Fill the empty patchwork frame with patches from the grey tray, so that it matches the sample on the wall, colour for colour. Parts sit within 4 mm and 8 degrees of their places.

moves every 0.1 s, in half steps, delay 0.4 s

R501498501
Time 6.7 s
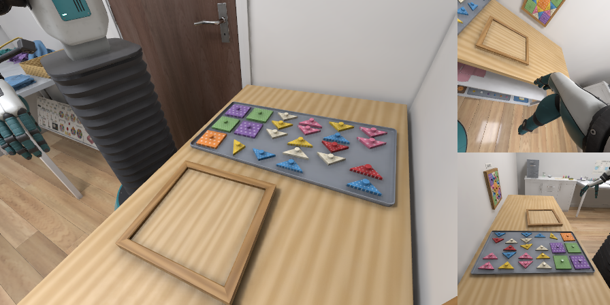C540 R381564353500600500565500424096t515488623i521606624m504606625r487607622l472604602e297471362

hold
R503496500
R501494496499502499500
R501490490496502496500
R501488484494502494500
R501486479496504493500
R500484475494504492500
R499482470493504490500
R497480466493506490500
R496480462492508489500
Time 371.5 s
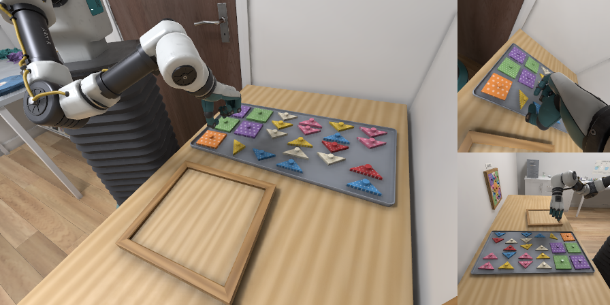C540 R486578372500600500557500582011t517529606i518565608m506544574r490540566l479539560e399548362

R482496419
R484496439
R489496458
R494496477
hold
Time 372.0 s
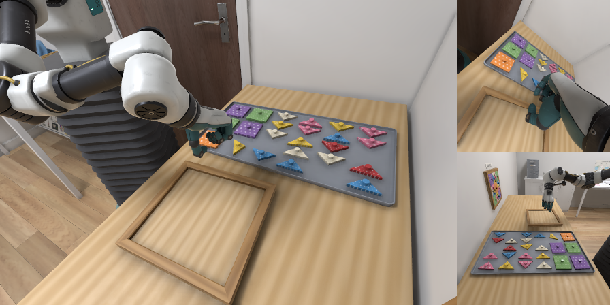C540 R481578345500600500557500582011t517529606i518565608m506544574r490540566l479539560e394534350

hold
R497496503
hold
R500496517
R507496544
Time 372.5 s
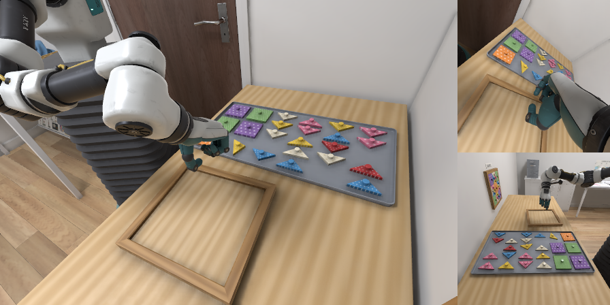C540 R479579337500600500557500582011t517529606i518565608m506544574r490540566l479539560e396532348

R513498572
R517500593
R520500605
R521502609
R520504607
R521506609
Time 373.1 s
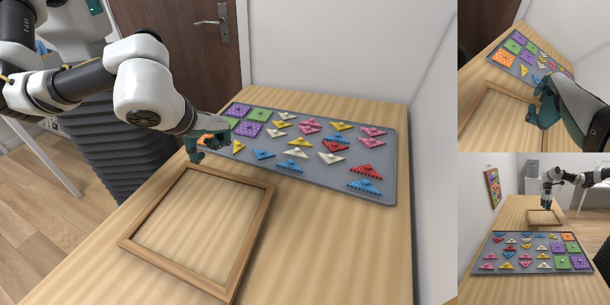C540 R481579345500600500557500582011t517529606i518565608m506544574r490540566l479539560e394534349

R521506609
R521508609
R520510607
R521512609
R521516606
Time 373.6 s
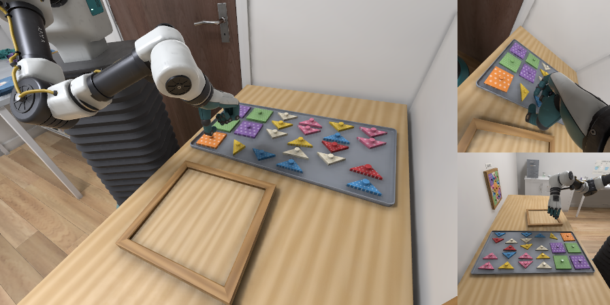C540 R486580371500600500557500582011t517529606i518565608m506544574r490540566l479539560e397547360

R520518605
R520522605
R520526607
R518532603
R518536600
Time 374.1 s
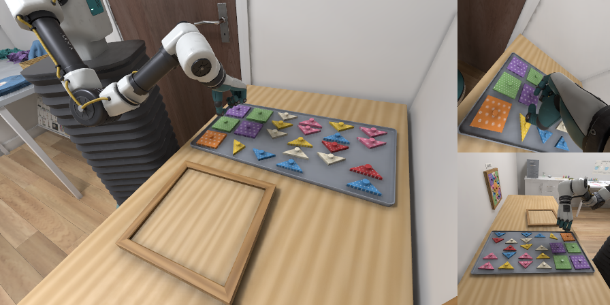C540 R492584398500600500557500582011t517529606i518565608m506544574r490540566l479539560e406562385

R517542588
R513546572
R507544549
R503538528
R500526514
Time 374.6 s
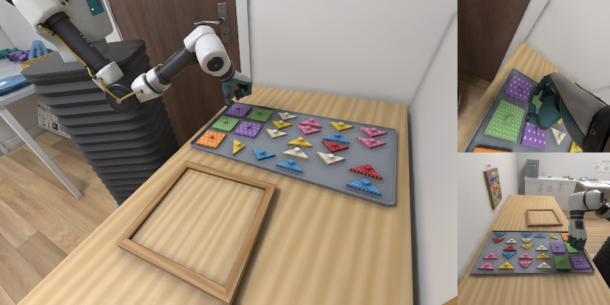C540 R497592424500600500557500582011t517529606i518565608m506544574r490540566l479539560e412567414

R500512506
hold
hold
R499496501
hold
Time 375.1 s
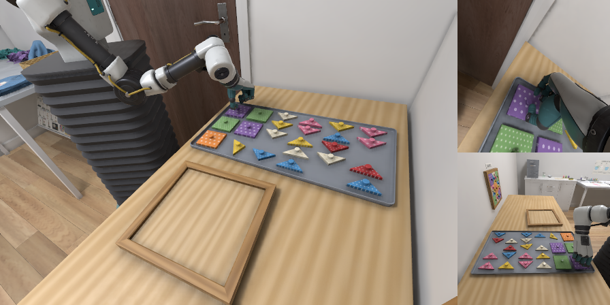C540 R499603435500600500557500582011t517529606i518565608m506544574r490540566l479539560e412567425

R499494501
R499488501
R499466501
R499444501
R496428496
R494426486
R492422463
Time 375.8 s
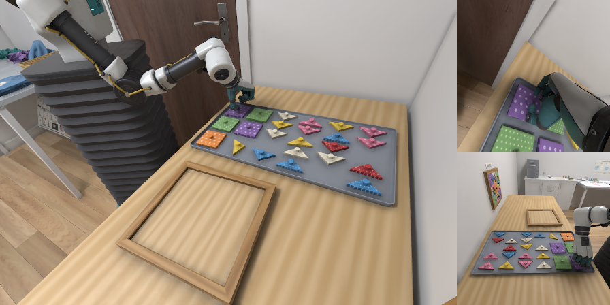C540 R500602435500600500557500582011t517529606i518565608m506544574r490540566l479539560e412567426

R486426441
R480442418
R477464404
R476484394
R476494391
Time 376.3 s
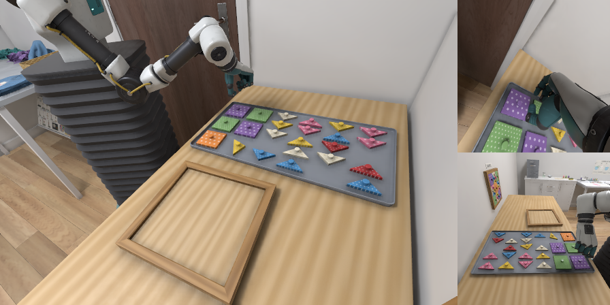C540 R499586432500600500557500582011t517529606i518565608m506544574r490540566l479539560e415566423

R475498393
R476496394
R476496394
R476496394
R475498393
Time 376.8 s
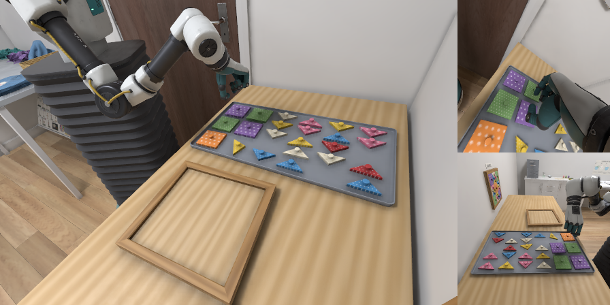C540 R494579407500600500557500582011t517529606i518565608m506544574r490540566l479539560e411563394

R476498391
R476496391
R476496394
R476496394
R476496394
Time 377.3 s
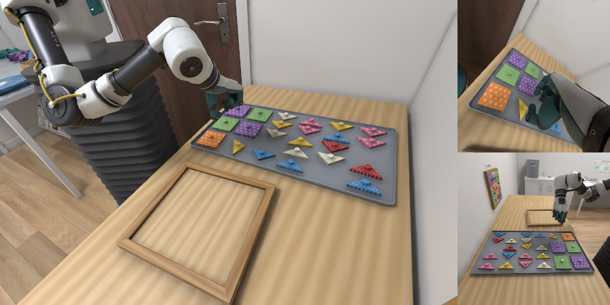C540 R488579380500600500557500582011t517529606i518565608m506544574r490540566l479539560e400551366

R479496405
R482496419
R484496439
R489496458
R493496479
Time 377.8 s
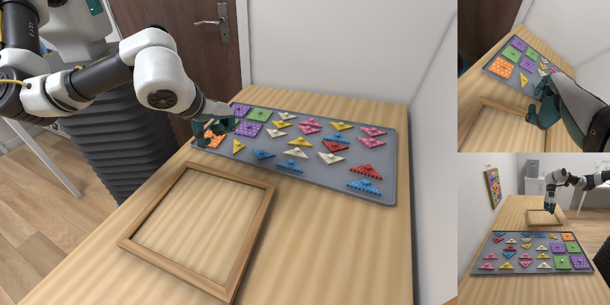C540 R482579352500600500557500582011t517529606i518565608m506544574r490540566l479539560e394536351

hold
hold
hold
R504498533
R513498566
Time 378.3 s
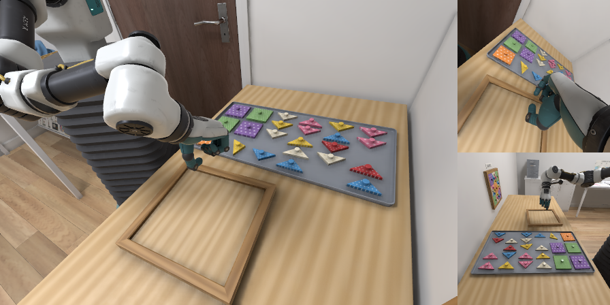C540 R479578338500600500557500582011t517529606i518565608m506544574r490540566l479539560e395531348

R518500598
R521500612
R523502619
R523504622
R523506619
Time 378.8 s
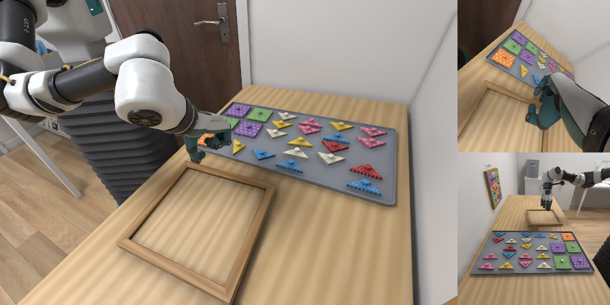C540 R481579345500600500557500582011t517529606i518565608m506544574r490540566l479539560e395533349

R523508616
R524510620
R523512619
R523516619
R523520616
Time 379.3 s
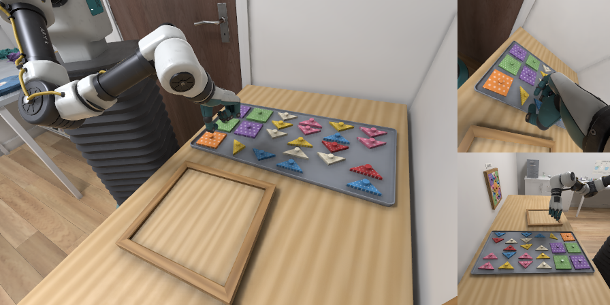C540 R487580375500600500557500582011t517529606i518565608m506544574r490540566l479539560e398547360

R521524617
R521526615
R520534613
R521540606
R518548595
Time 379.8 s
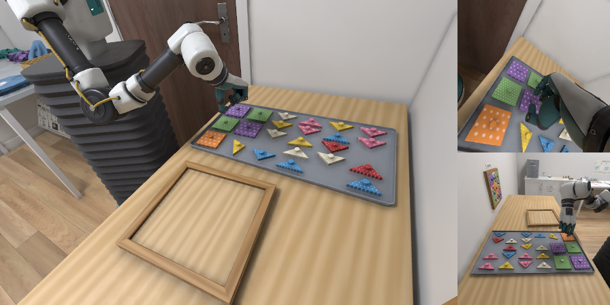C540 R493585404500600500557500582011t517529606i518565608m506544574r490540566l479539560e407563389

R514550576
R507548549
R501540527
R499522510
hold
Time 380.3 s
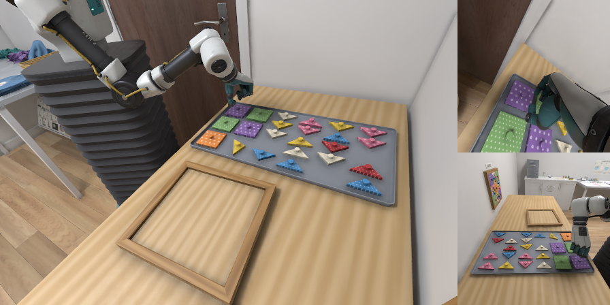C540 R499596430499600500557500582011t517529606i518565608m506544574r490540566l479539560e412567419

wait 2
R499494501
R499488501
R499466501
R500444500
R499428496
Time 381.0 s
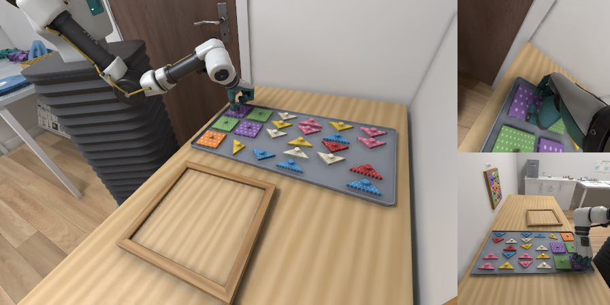C540 R499603435500600500557500582011t517529606i518565608m506544574r490540566l479539560e411567426

R494426486
R490424465
R486424441
R482442417
R479464402
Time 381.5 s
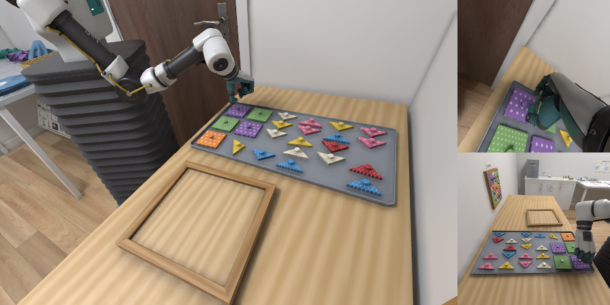C540 R499594435500600500557500582011t517529606i518565608m506544574r490540566l479539560e413566426

R475484395
R475492393
R476496394
R476496394
R475498393
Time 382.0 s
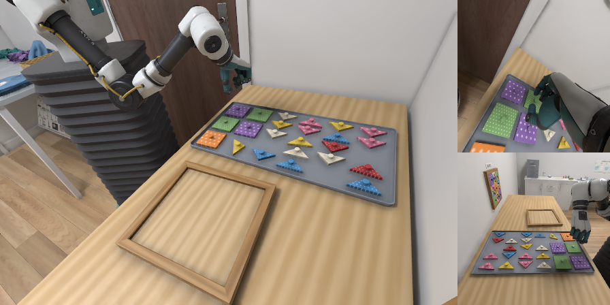C540 R496579418500600500557500582011t517529606i518565608m506544574r490540566l479539560e414565408

R475498393
R477498393
R476496391
R476496394
R476496394
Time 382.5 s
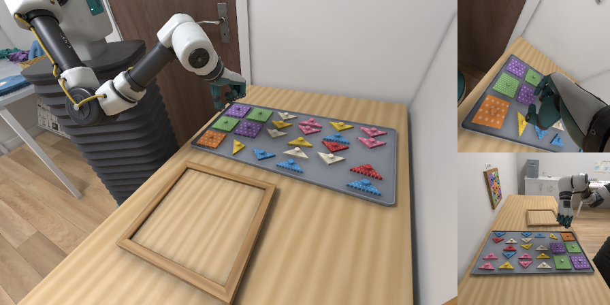C540 R490578391500600500557500582011t517529606i518565608m506544574r490540566l479539560e405557376

R475496393
R476496394
R480496407
R482496419
R486496441
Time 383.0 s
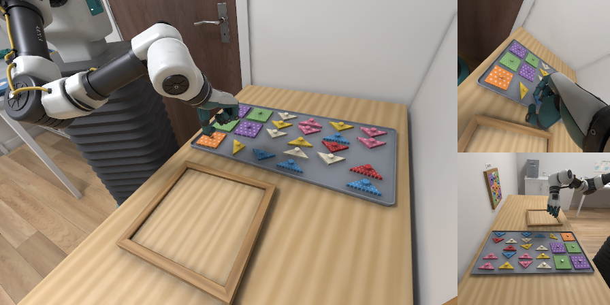C540 R485579363500600500557500582011t517529606i518565608m506544574r490540566l479539560e396542355

R489498458
R493496479
hold
hold
hold
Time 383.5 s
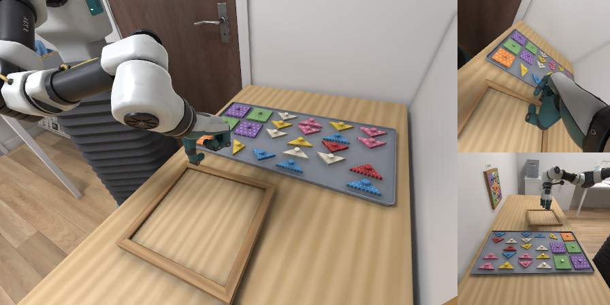C540 R480579340500600500557500582011t517529606i518565608m506544574r490540566l479539560e395532348

R504498530
R510498558
R516498586
R518498600
R521502609
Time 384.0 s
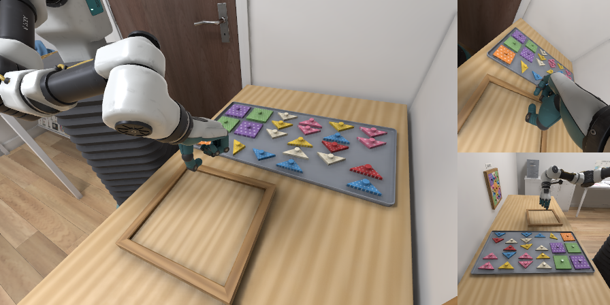C540 R479578337500600500557500582011t517529606i518565608m506544574r490540566l479539560e395531348

R521504609
R521504609
R520506607
R521508609
R521510609
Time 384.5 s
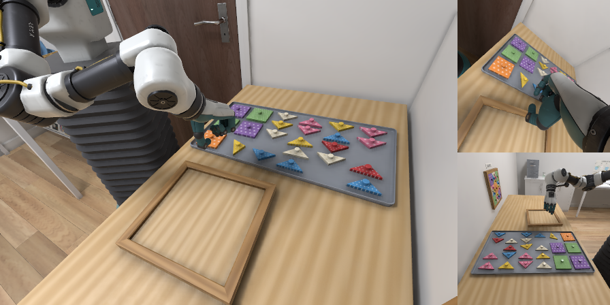C540 R483579357500600500557500582011t517529606i518565608m506544574r490540566l479539560e395539353

R521512609
R521514606
R520518607
R520518605
R520522605
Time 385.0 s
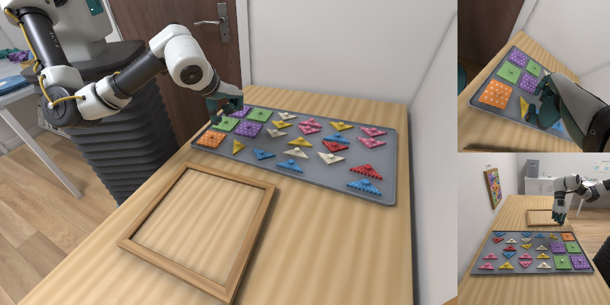C540 R489582385500600500557500582011t517529606i518565608m506544574r490540566l479539560e402555371

R518528603
R518536600
R517540596
R516544581
R511546562
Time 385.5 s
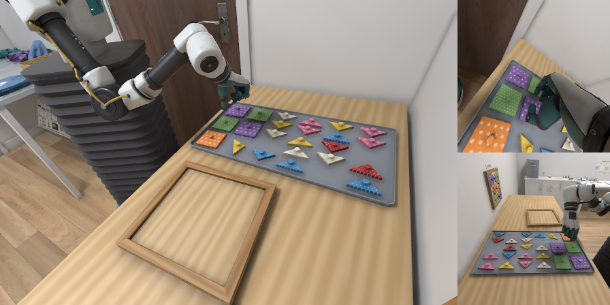C540 R495587411500600500557500582011t517529606i518565608m506544574r490540566l479539560e410566400

R506542540
R501534521
R499520507
hold
hold
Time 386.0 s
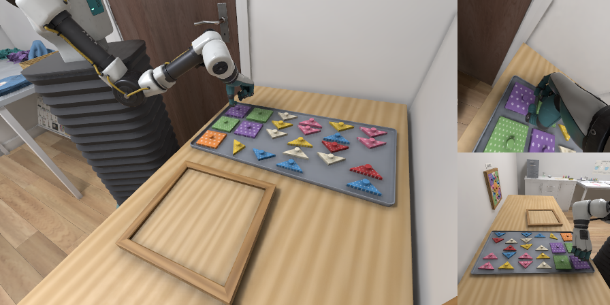C540 R499598432499600500557500582011t517529606i518565608m506544574r490540566l479539560e412567423

hold
R500494503
R500486503
R499466501
R497444500
R496430496
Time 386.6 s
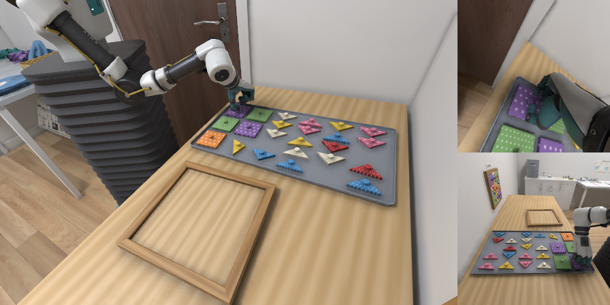C540 R500603435500600500557500582011t517529606i518565608m506544574r490540566l479539560e411567425

R496424487
R492424463
R486424441
R480444418
R479464402
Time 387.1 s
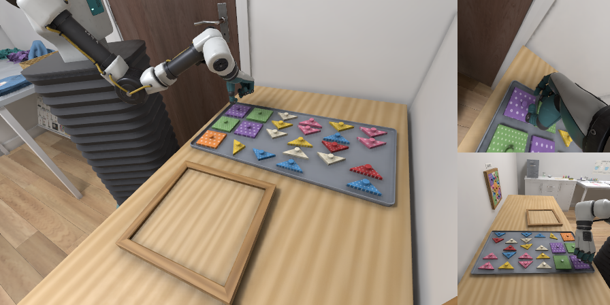C540 R499594435500600500557500582011t517529606i518565608m506544574r490540566l479539560e413566425

R477484395
R476492394
R475496393
R475496393
R475498395
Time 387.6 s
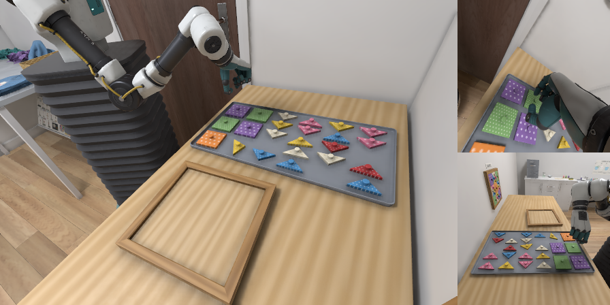C540 R496579418500600500557500582011t517529606i518565608m506544574r490540566l479539560e414565407

R475498393
R476496394
R476496391
R476496391
R476496391
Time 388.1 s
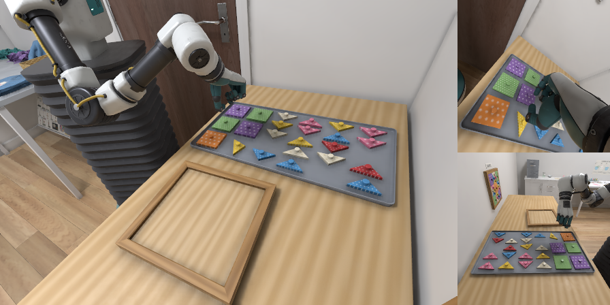C540 R490579391500600500557500582011t517529606i518565608m506544574r490540566l479539560e405557376

R476498394
R476498394
R479496405
R482494419
R484496439
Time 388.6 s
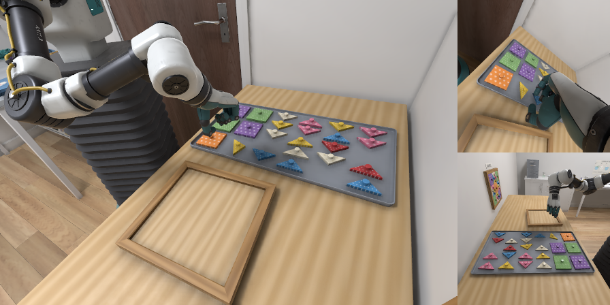C540 R485579363500600500557500582011t517529606i518565608m506544574r490540566l479539560e396542355

R489496458
R493496479
hold
hold
hold
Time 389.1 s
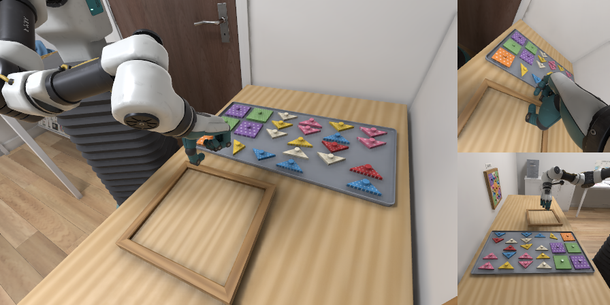C540 R480579340500600500557500582011t517529606i518565608m506544574r490540566l479539560e395532349

R504498530
R511498559
R516498586
R517498599
R520502607
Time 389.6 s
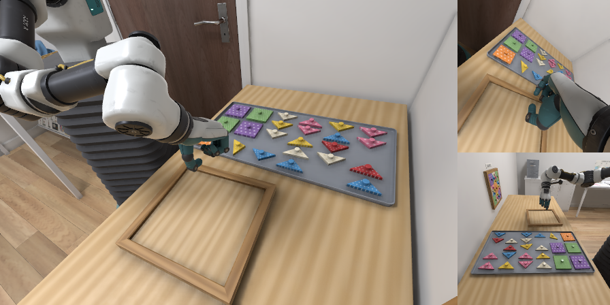C540 R479579337500600500557500582011t517529606i518565608m506544574r490540566l479539560e396532348

R521504612
R521504609
R521504609
R521508606
R521510609
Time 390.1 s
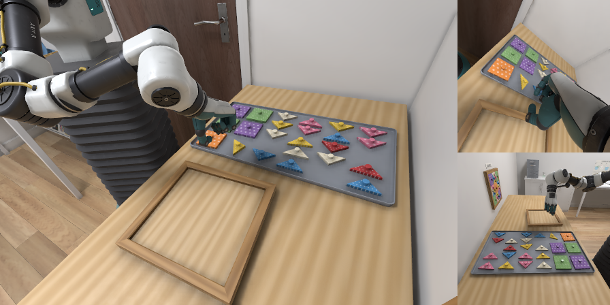C540 R484579360500600500557500582011t517529606i518565608m506544574r490540566l479539560e395539353

R520512607
R520514607
R520518607
R521520606
R520524605
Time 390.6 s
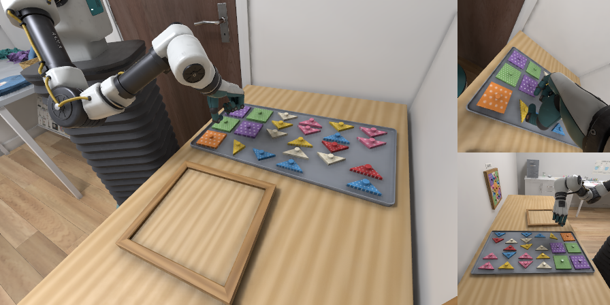C540 R490582387500600500557500582011t517529606i518565608m506544574r490540566l479539560e402555371

R518528603
R518532600
R517538596
R514546582
R510548564
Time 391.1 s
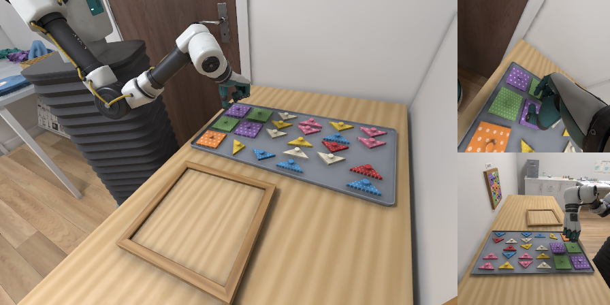C540 R495588414500600500557500582011t517529606i518565608m506544574r490540566l479539560e410566400

R506542537
R503534520
R500518508
R499506504
hold
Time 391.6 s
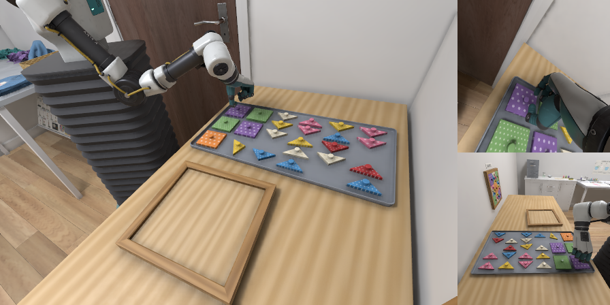C540 R499599434500600500557500582011t517529606i518565608m506544574r490540566l479539560e412567423

hold
R499492501
R499486501
R499466501
R497444500
R496428496
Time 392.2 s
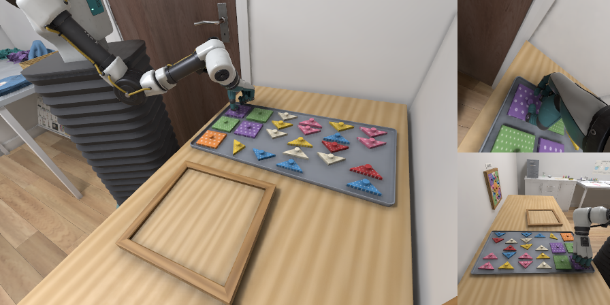C540 R500603435500600500557500582011t517529606i518565608m506544574r490540566l479539560e411567425

R494426486
R492424463
R487424439
R480444418
R479464402
